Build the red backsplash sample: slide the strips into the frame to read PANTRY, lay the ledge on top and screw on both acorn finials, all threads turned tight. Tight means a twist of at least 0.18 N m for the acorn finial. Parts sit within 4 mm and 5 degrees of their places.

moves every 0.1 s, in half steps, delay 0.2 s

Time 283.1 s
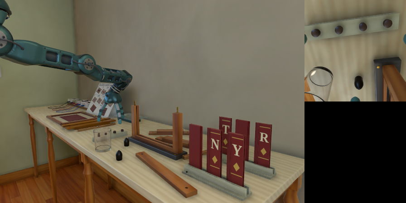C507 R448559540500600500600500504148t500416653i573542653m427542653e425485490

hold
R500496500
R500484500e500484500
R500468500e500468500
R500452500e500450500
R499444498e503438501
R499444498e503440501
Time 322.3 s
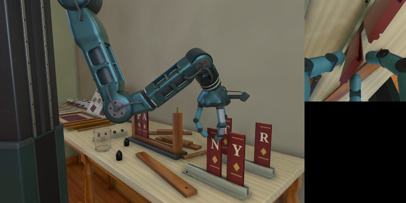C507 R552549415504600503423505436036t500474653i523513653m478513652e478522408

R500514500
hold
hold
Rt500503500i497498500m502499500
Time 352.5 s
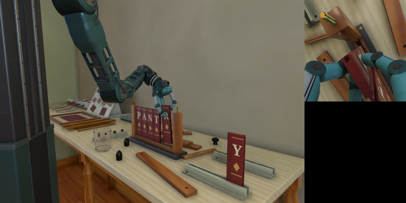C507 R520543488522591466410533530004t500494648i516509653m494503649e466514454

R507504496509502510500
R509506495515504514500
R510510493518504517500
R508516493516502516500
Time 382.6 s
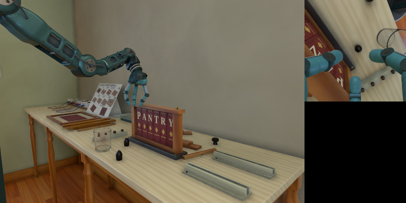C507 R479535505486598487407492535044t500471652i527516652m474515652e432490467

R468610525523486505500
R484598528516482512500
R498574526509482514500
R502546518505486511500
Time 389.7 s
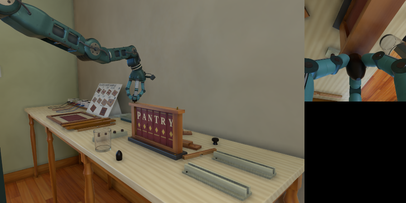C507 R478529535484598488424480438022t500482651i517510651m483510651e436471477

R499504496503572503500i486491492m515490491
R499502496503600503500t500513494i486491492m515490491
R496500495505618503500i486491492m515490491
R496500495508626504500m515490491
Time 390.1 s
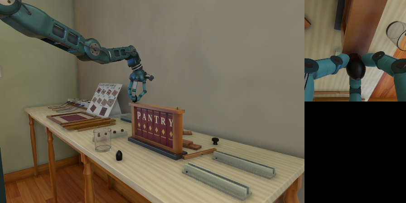C507 R479529535480598499405480478021t500481652i517510651m483510651e436470478

R494500495509628503500i486491493m515490491
R494500495510628505500i486491493m515489491
R493500498511626507500i486491493m515489491
R493500498511626509500i486491493m515489491
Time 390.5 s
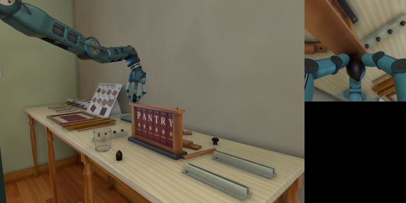C507 R478529535487597521423477559021t500482651i517510651m483510652e435469478

R492500500509626510500i486491493m515489491
R492500500509624510500t500512495i486491493m516489490
R492500502510624512500i486491493m516489490
R493500504512626511500i486491492m516488490
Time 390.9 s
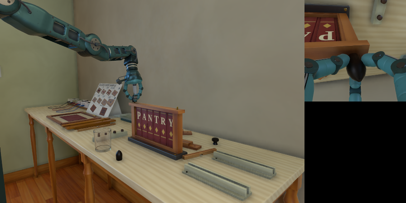C507 R478529535504595531487470594022t500482651i517510651m483510652e436466479

R493500504511626513500i486491492m516488490
R495500506511626513500i485491492m516488490
R495500506508624512500t500511495m516488490
R498500507506624513500i485490491m516488490
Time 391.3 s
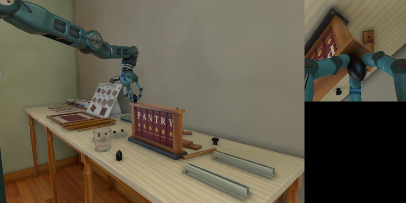C507 R478530535523594524566466567022t500482651i517510652m483510652e438463479

R498500507506626513500i484490491m516489490
R500500506504626511500i484490491m516489491
R500500506504626511500m515489491
R502500506501626510500m515489491
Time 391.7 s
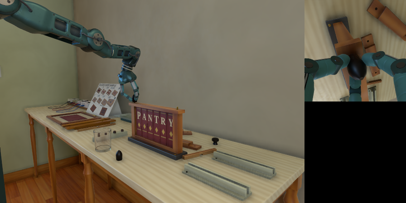C507 R478530535528596503596472489021t500482651i518510652m483510651e439461479

R502500506500628508500m515489491
R501500504498626507500m515490491
R503500503499626504500m515490492
R503500501499626503500i484490491m515490492
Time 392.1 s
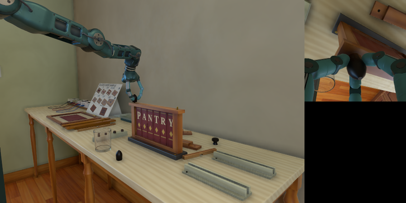C507 R478530535514597483553478418021t500482651i518510652m484509651e440461478

R503500501499614503500t500506498i492495496m508495496
R501500502498592501500t500501500i500500501m500500499
R500500500499560498500t500499500i501500500m499500500
R498502501499528498500t500499500i501501500m499501500
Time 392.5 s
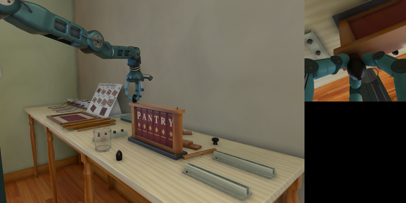C507 R478530536493597478476477406022t500481652i518510652m483510652e439463478

Rt500498499i501501499m498501500
Rt500497500i501501500m497502500
Rt500492500i506503499m493504500
Rt500492501i506504500m494504501
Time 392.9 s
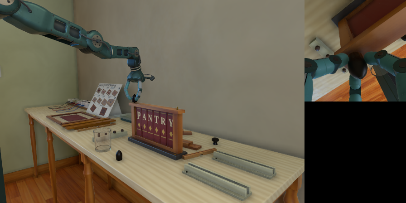C507 R478530536489597480459477412027t500479652i521512653m482511652e438463479

Ri505503500m495503501
R503500497i502501500
Rt500499500
Rt500499500i499500500
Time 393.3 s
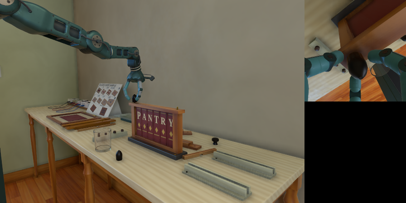C507 R478530536490597479459477412042t500471652i527515652m475514652e438463479

hold
hold
R500498500500470500500
R497498499500434500500
R497498499501402497500
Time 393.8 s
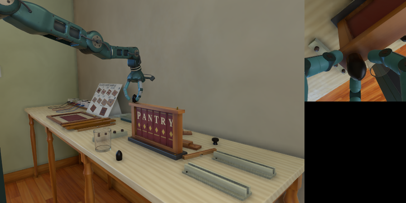C507 R478530536491597479465477409043t500470652i526515652m475515652e439463479

R497498499503384497500
R497498499503376495500
R497496497504374492500
R494498495502374493500
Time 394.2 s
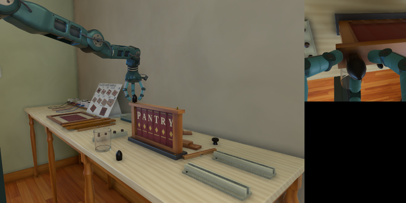C507 R478530535507598479527478406043t500470652i526515652m475515652e439462478

R496500495501374491500
R497496497501374489500
R498502492498374488500
R498498494496376489500
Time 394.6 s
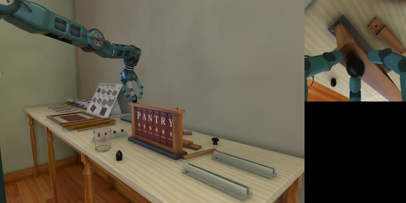C507 R478529535527596499592474472043t500470652i526515652m475515652e440463478

R498498494496376489500
R499498496495374489500
R501500496492374488500
R503498497492374488500
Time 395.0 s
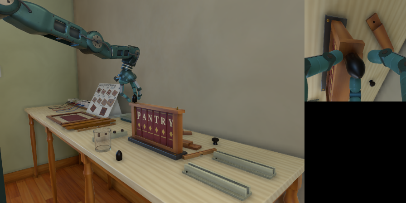C507 R478529535527594520584467544043t500470652i526515652m475515652e439463478

R501500497490374488500
R502500499491376490500
R503500501489374491500
R503500501489374493500
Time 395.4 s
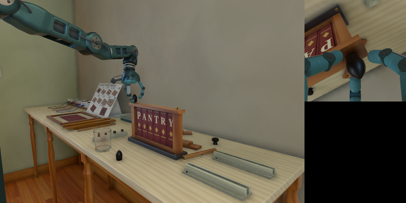C507 R478529535510594531515467593043t500470652i526515652m475515652e437464479

R503498503487374493500
R503500503488376495500
R502498506491374497500
R501502504491374499500
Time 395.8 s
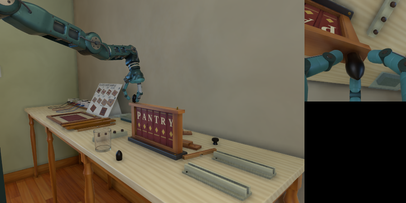C507 R478529535489597523435475572043t500470652i526515652m475515652e436464479

R501502504493374498500
R501500504494374500500
R501502504496378499500t500503500i498499500m502499500
R501500504497392499500t500508500i493496500m507496500
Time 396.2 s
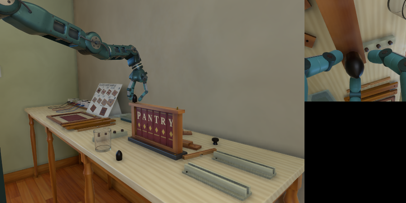C507 R478529535477597498404477485043t500470652i526515652m475515652e437464479

R501502502498414501500t500512500i490494500m510494500
R501500502500450500500t500512500i490494500m510494500
R502498499500480500500t500501499i498499499m502499499
Rt500504497i494496496m506497496
